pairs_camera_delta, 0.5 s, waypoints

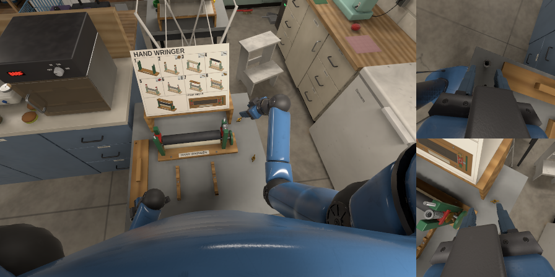R 183 -134 895, -35 -4 94, 70 -67 24, 49. L -299 330 786, -51 54 67, -30 -84 46, 44. Base. Head -7 62. Camera 930, 0 -47 -88

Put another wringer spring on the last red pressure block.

R: rotation rx=+0.0 ry=+0.0 rz=-0.1 | L: position x=-31 y=+25 z=+35 rotation rx=+0.0 ry=-0.6 rz=+1.0 | base forward=+0 left=+0 turn_left=+0.0
